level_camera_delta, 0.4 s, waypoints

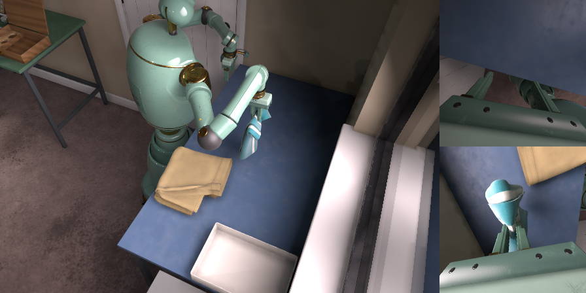R 151 1032 1008, 7 100 -4, -91 8 42, 15. L 51 1188 1477, 0 100 -1, -35 0 -94, 81. Base. Camera 1338, 0 77 63, 100 0 0

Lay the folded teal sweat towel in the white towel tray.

R482498439499499498496 L500500500 B500500500
